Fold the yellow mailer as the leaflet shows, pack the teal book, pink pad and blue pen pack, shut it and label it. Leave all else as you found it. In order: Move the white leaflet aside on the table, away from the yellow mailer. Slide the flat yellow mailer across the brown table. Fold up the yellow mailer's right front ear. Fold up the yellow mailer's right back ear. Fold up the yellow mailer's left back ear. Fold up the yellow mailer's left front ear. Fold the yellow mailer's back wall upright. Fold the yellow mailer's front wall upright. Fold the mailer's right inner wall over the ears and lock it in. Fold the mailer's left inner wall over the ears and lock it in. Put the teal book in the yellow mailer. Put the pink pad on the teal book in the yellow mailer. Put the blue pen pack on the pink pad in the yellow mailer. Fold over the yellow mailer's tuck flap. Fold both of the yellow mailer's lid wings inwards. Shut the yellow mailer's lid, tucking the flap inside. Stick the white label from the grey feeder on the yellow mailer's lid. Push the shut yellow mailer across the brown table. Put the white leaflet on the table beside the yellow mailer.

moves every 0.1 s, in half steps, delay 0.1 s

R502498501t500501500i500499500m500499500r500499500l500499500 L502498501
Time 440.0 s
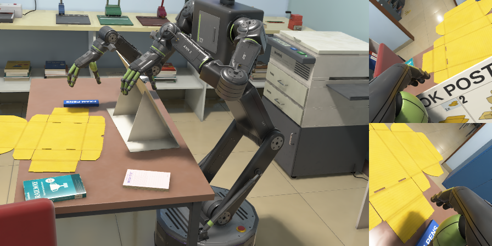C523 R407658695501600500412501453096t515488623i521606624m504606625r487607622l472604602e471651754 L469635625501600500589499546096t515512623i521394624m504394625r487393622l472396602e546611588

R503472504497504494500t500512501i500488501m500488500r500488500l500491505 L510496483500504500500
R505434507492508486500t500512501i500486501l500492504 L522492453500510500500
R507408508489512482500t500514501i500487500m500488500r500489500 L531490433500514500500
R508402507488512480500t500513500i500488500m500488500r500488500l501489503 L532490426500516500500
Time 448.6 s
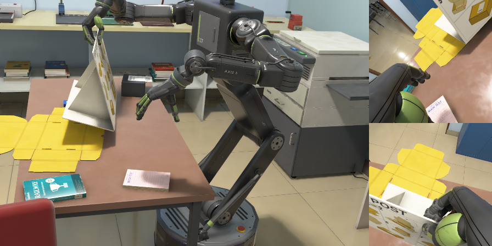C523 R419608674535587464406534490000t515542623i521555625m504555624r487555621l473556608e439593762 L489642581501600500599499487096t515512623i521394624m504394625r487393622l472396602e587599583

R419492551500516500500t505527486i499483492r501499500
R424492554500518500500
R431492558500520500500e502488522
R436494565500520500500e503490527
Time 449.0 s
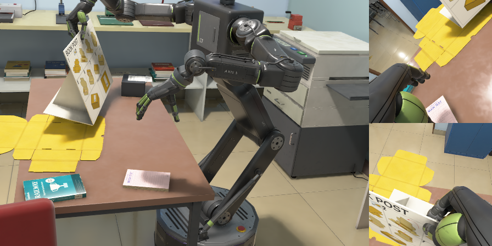C523 R404607683531587461406534500000t515543623i518555625m504555624r488555621l473556608e439592765 L489642581501600500599499487096t515512623i521394624m504394625r487393622l472396602e587599583

R441494568500522500500e506494531
R446498573500524500500e506496531
R450498577500526500500e506496531
R457498581500528500500e508500534
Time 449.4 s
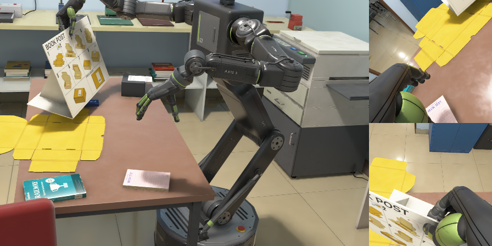C523 R388607699523587456407534517000t514543623i518555625m504555624r488555621l473556608e441590774 L489642581501600500599499487096t515512623i521394624m504394625r487393622l472396602e587599583

R462500584500528500500e511502538
R466504589502530501500e514500545
R470504594502532501500
R474504595500532500500
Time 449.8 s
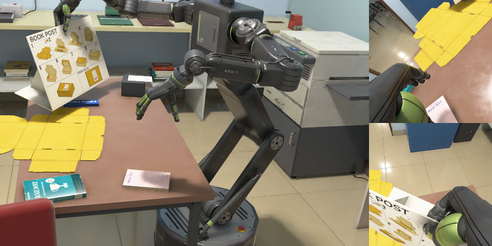C523 R379608717513587452413533537000t514543623i518555625m504555624r488555622l473556608e443591783 L489642581501600500599499487096t515512623i521394624m504394625r487393622l472396602e587599583

R474502595500532500500
R474504595500532500500
R475504594500532500500
R474504595500532500500
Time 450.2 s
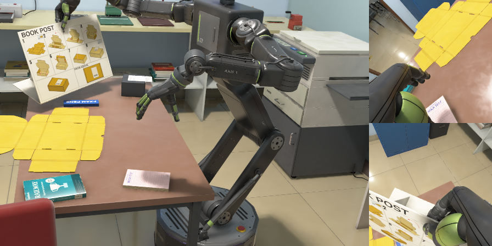C523 R374609734503587450423533554000t514543623i518555625m504555624r488555622l473556608e446591790 L489642581501600500599499487096t515512623i521394624m504394625r487393622l472396602e587599583

R475504594500532500500
R478504588500532500500t506527486i502482492r499500500
R479504582500530500500e511494518
R483508571500524500500e507496513
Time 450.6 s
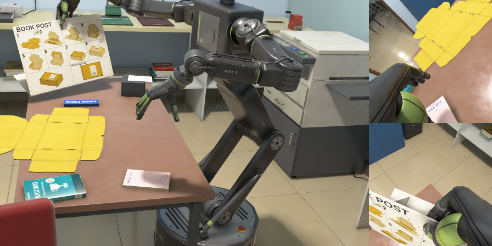C523 R367611754491587451438534571000t514543623i517555625m504555624r488555622l473556608e449591796 L489642581501600500599499487096t515512623i521394624m504394625r487393622l472396602e587599583

R487510557500520500500e509498512
R493516542500514500500i503482491r501496498
R498516529499508502500
R503520515499504502500
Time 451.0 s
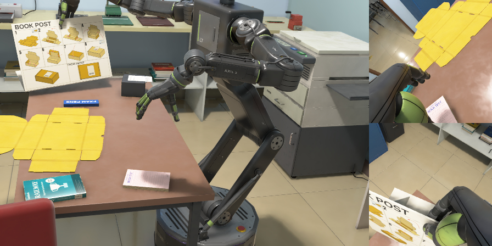C523 R363614767484587453449534579000t514543623i516555624m504555624r487555621l473556608e451591799 L488642581501600500599499487096t515512623i521394624m504394625r487393622l472396602e587599583

R505520507i503481491m500494497r500499500
R504520505497500501500
R503520506i501482491
R500516512496500500500t504528485i497485493r500498499
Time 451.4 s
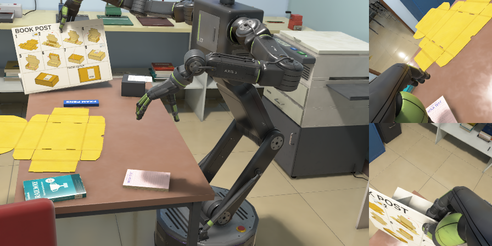C523 R363620770482586452451534580000t517542623i524554624m503555624r487555621l473556608e453593802 L489642581501600500599499487096t515512623i521394624m504394625r487393622l472396602e587599583

R498510520492500498500i495487494r501496498
R495508525490500497500
R495506525490500497500i499483492r501497499
R494508522490500497500i499480491m501493497r500499500
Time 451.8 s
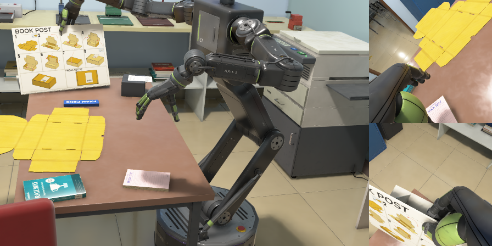C523 R362623773483584448451539578000t517544622i520556625m503555624r488553621l473556608e454594803 L488642581501600500599499487096t515512623i521394624m504394625r487393622l472396602e587599583

R494508522490500497500
R494506519491500495500t501528485i494484493
R494506519491500495500i491488495
R492506518492500498500i492486494r500497499
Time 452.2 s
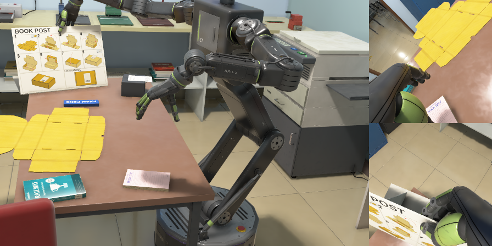C523 R361625777486580442452546575000t519542623i528554624m504555624r488555622l473556608e453594802 L488642581501600500599499487096t515512623i521394624m504394625r487393622l472396602e587599583

R493506517492500498500i496483492
R497500510t503527486i498480491
hold
hold
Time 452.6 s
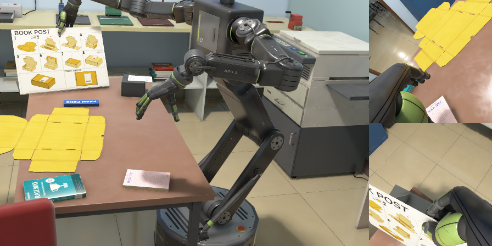C523 R359627781488578438453550573000t518543623i525555625m504555624r487554622l473556608e452594800 L488642581501600500599499487096t515512623i521394624m504394625r487393622l472396602e587599583

R504496500t502528484i495484492
Rt501522489i495487494m501495498
Rt500508497i498496498m500498499r500499500
Rt500499500i501501500m500501500r500501500l500501500
Rt500497500i502503500m500503500r500503500l500504500
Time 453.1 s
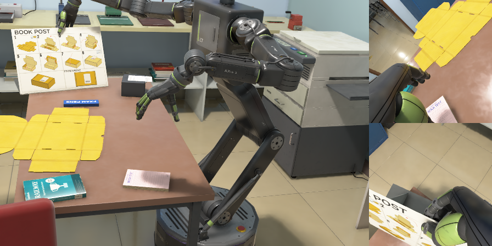C523 R359627781487578438453550573000t518542623i524555625m504555624r487554622l473556608e452594800 L488642581501600500599499487096t515512623i521394624m504394625r487393622l472396602e587599583

Rt500497500m500503500r500504500
hold
Rt500495500i500503500m500504500r500506500l500503500
Rt499494500i498504500m500504500l500504501
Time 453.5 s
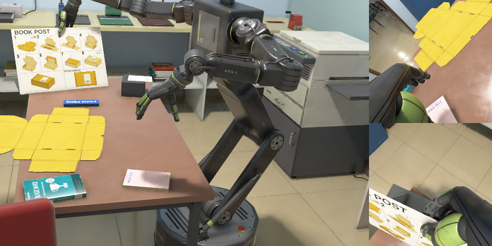C523 R359627781487578438453550573005t518539623i526559625m504558625r487558622l473560608e452594800 L489642581501600500599499487096t515512623i521394624m504394625r487393622l472396602e587599583

Rt498495501i496504500
Rt498497501i495502500m500502501
Rt498496501i496503500m500504501r500503500l500503500
R501492503t499496500i496503499l500503500
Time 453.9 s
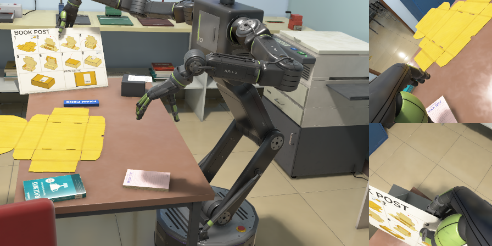C523 R359627781487578438453550573016t516533624i523564625m504563625r487563622l473564609e452594800 L488642581501600500599499487096t515512623i521394624m504394625r487393622l472396602e587599583

R499486506t499494500i497505500m501506500r500505500l500505500
R496474511t500496500i498504500m500503500
R494462515t500495500i498505500m500504500r500504500l500505500
R492452518i500503500
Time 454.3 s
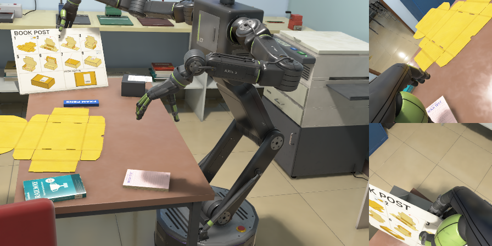C523 R358623783488577438453550573028t515527624i518571625m504570626r487568622l473569609e450591798 L488642581501600500599499487096t515512623i521394624m504394625r487393622l472396602e587599583

R494446519t500495500i502503500m500504499r501504500l500504500
R495442518t500497500i503500500
R496442516i502499500m500500499r500502500
R498462508m500499500
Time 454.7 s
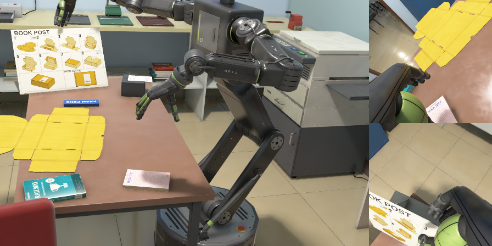C523 R356613786487577438453550572036t515522624i520573625m504573625r488572622l473574609e448586794 L488642581501600500599499487096t515512623i521394624m504394625r487393622l472396602e587599583

R501484503
hold
hold
hold
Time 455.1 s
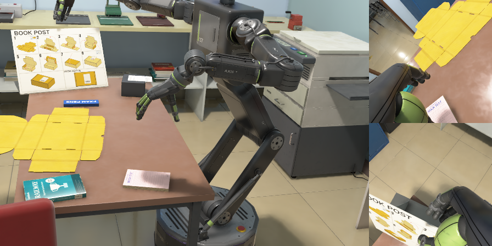C523 R355609787488578438453550573035t515522624i521572625m504572625r487573622l473574609e447581791 L489642581501600500599499487096t515512623i521394624m504394625r487393622l472396602e587599583

hold
R504496497
hold
R505498498
hold
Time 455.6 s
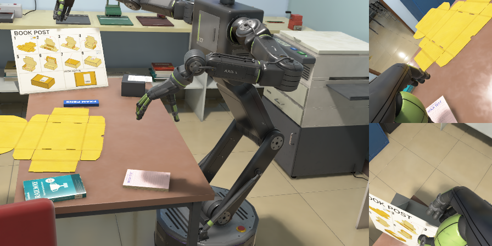C523 R355608787487578438453550573035t515522624i521572625m504572625r487573622l473574609e447582791 L489642581501600500599499487096t515512623i521394624m504394625r487393622l472396602e587599583

hold
hold
Lm500501500
Li498500500m500515500r500508501l500502501
Li496500500m500547485r500538496l502520507
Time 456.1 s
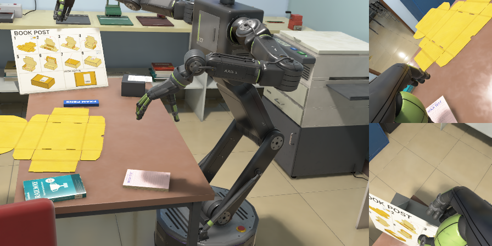C523 R355609787487578438453550573035t515522624i521572625m504572625r487573622l473574609e447582791 L489642581501600500599499487096t515512623i521394624m504394625r487393622l472396602e587599583

Li495500500m501554465r502563471l505551498
Lm502540454r502552450l507561471
Li498500500m502516466r502524452l505540452
Lr501504474l502513463
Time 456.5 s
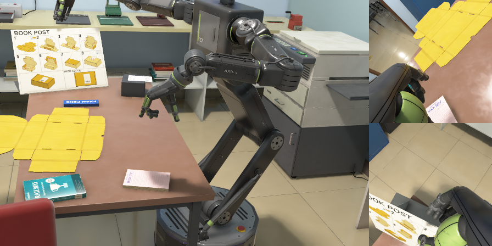C523 R355609787487578438453550573035t515522624i521572625m504572625r487573622l473574609e447582791 L489642581501600500599499487073t515512623i516396624m505452591r489456593l477449599e587599583

Lm501501494l500499486
Lm500501498l501500498
Rt500499500i500501500m500499500 Lr500500499l501500498
Rt500492502i499510502m500491496r500494498l500499500
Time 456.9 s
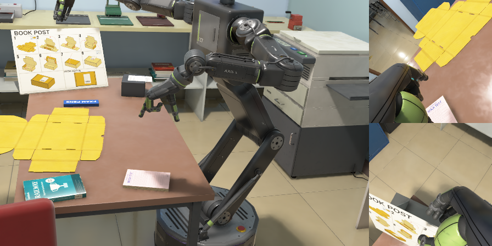C523 R355609787487578438453550573035t515522624i521572625m504572625r487573622l473574609e447582791 L489642581501600500599499487072t515512623i515394624m506456574r490460567l479462563e587599583

Rt500480502i497521502m501479480r501480486l502486496
Rt500472499i495525499m502474461r502470467l506469480
Rt501475497i496522496m502483457r503475454l506468462 Ll500499499
Rm501494473r501490462l502482460
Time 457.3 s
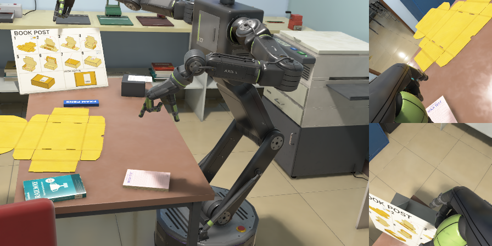C523 R355609787487578438453550573058t515498625i517596626m505546594r489545596l478549596e447582791 L489642581501600500599499487071t515512623i515394624m506457574r490460566l479462561e587599583

Rm500498492l500496474
Rm500500497r500501493l500501488
Rt500499500
Rr500500499
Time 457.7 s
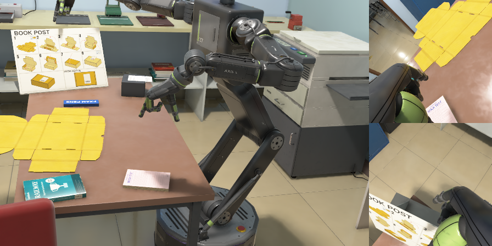C523 R355609787487578438453550573072t516488623i515606624m506543576r490540567l478539561e447582791 L489642581501600500599499487071t515512623i515394624m506457574r490460566l479461560e587599583

Rl501500499
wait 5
R519498487502488505500t500504501i500492502 L487512518500506500500t500497501i500503501
R538498473503472511500t500505502i500491502 L471526536500514500500
R547500469504466514500t499507501i499491501 L460532546500518500500t500489503i500510503m500500499r500499499l500500499
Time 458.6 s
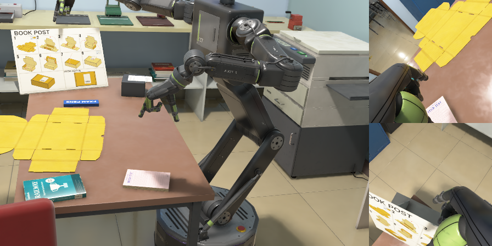C523 R356609786488578438450549571071t516488623i515604624m506544575r490540566l479539560e448584794 L487643582501600500599499485071t515512623i515395624m506457574r490460566l479461560e586600583

R548500467504464514500t499510500i499491499e544522561 L460530546500518500500t500497501i500503501m500499500r500499500
R550500464502462513500t500511499i500495500 L460532546500518500500t500496501i500506501m500500499
R553500463502462513500t500510495i500494496 L460534546500518500500t500501499i500499499m500500501
R550502464503464515500t500509492i500494492 L459532544501518503500t500492501i500507501m500500499r500500499
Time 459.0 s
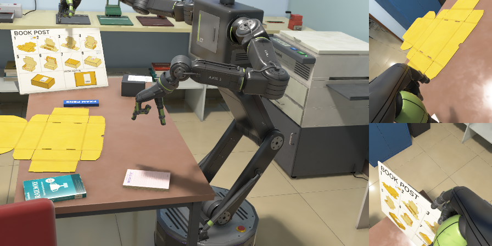C523 R366609779496579439429541557052t515501624i515591625m506544575r490540566l479539560e457590807 L479650592501600500596499472061t515505625i515402626m506456574r490459566l479461559e576607583

R549504466503464515500t500506491i500492487 L461532545501518503500t500500499i500499499m500500501r500501500
R549508466502464513500t500505491i500496492 L461534545500516500500t500495501i500507501m500500499r500500499
R549510466502464513500t501505491i501496492 L460532546500518500500t500501499i500499499m500500501r500500501l500500501
R547512465504464514500t501506492i501495494 L460532546500518500500t500493501i500506501m500500499r500500499l501500500
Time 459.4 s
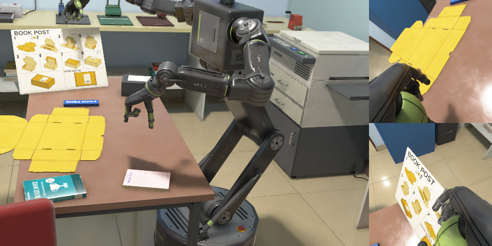C523 R377611772504580441412532537037t515511614i515582613m506544575r490540566l479539560e466591816 L470658602501600500591499459055t515502625i515406626m506456574r490460566l479461559e565614585

R547516465503464515500t501505495 L461532545499518502500t500501499i500499499m500500501r500500501e448520515
R549520466503464515500t500501500i500499500 L461532545499518502500t500497500i500504500m500500499r500500499
R549522466504464514500t500505499i501495499m500500498r500500498l500500499 L461530545502518501500t500487500i500514500m500500497r500500498l500500498
R550526464504464514500t500502500i500498500m500499500r500500499 L460532546502518501500t500499500i500501500m500500501r500500501l500500501
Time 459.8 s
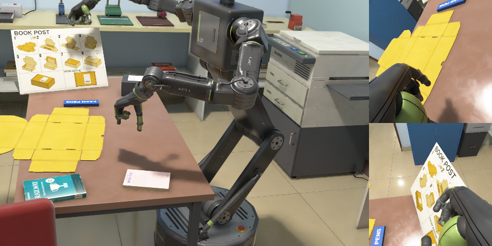C523 R387615764510583445403521513029t516517607i516577608m506544575r490540566l479539560e473588822 L461665612500600499585499447051t516499625i516409626m506456574r490460566l479461559e554619588

R548528463504464514500t500501499 L462530543499516502500t500488500i500511500m500500499r500500499l500500499
R549530466504466514500m500500501r500500501 L475520527499510502500t500507499i500491499m500500502r500500501l500500501
R550530464502466513500l500500501
R550530464501464514500
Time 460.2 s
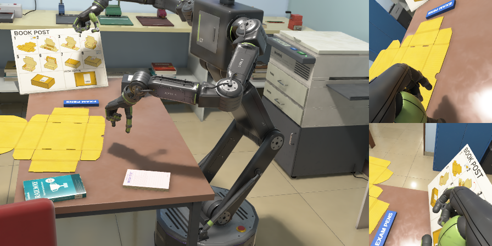C523 R397622757516586451401511487025t516519606i516575608m506543574r490540565l479539559e478585825 L453671621500600500578499438037t515490625i515418626m506456573r490460565l479461559e545623593

R550528464503464515500
R550530464504464514500
R547530465504464514500
R547532465504464514500
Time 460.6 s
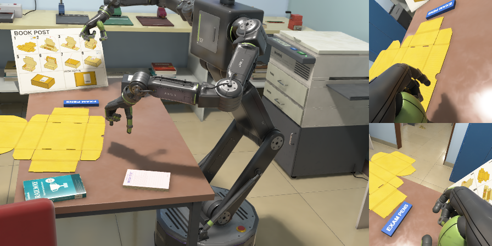C523 R408629750518589457408501462026t516518606i516575608m506544574r490540566l478539560e481583827 L453671621500600500579500438050t515498625i515408625m506456574r490460566l479461559e545623593

R549530466504466514500
R550530464504466514500
R550530464503464515500
R551532462504464514500
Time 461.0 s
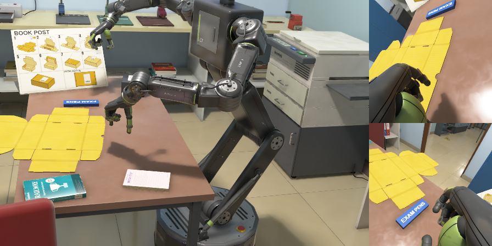C523 R417636743519592465421493439026t516518606i516575608m506544574r490540566l478539560e481584827 L453671621500600500579500438050t515498624i515408625m506456574r490460566l479461559e545623593

R550530464504464514500
R550530464504464514500
R550530464504466514500
R549530466503466515500
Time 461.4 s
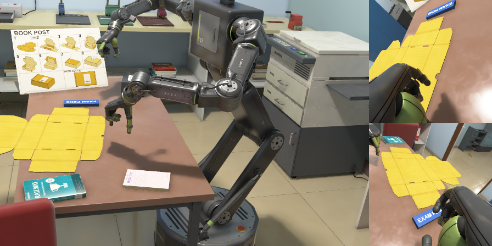C523 R428644735518594473441488420026t516518606i516575608m506544574r490540566l478539560e479586826 L453671621500600500579500438050t515498624i515408625m506456574r490460566l479461559e545623593

R552530465503464515500
R552532465504464514500
R550532464504466514500
R550530464504466514500
